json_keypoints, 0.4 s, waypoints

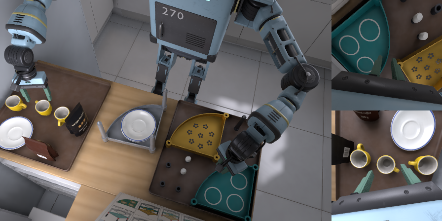R 567 -448 972, 23 12 -97, 44 -90 -1, 76. L 548 345 945, 11 -9 -99, -67 -74 -1, 26. Base. Camera 912 201 1931, -46 -13 -88, -37 93 5
{"right": {"points": [539.1, -463.2, 1087.5, 545.6, -405.5, 972.1, 587.7, -491.5, 971.2]}, "left": {"points": [534.2, 355.3, 1063.5, 532.3, 328.0, 944.4, 562.8, 362.0, 944.9]}, "base": [0.0, 0.0, 0.000]}

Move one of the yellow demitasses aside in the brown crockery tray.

{"right": {"points": [552.2, -453.4, 1030.9, 559.8, -396.4, 915.1, 600.0, -483.3, 914.6]}, "left": {"points": [533.9, 355.5, 1063.5, 532.1, 328.2, 944.4, 562.6, 362.2, 944.9]}, "base": [-0.1, -0.1, 0.000]}
